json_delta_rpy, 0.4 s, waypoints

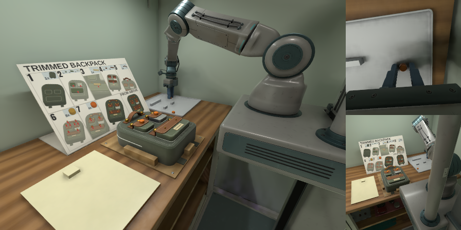R 617 -268 19, 0 0 -100, 2 -100 0, 26. Base. Camera 94 587 324, 46 -79 -40, -86 -51 3

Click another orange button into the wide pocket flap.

{"arm": {"position": {"x": -0.7, "y": 0.6, "z": 0.8}, "grip": 0.07}, "base": {"forward": 0.0, "left": 0.1, "turn_left": 0.0}}
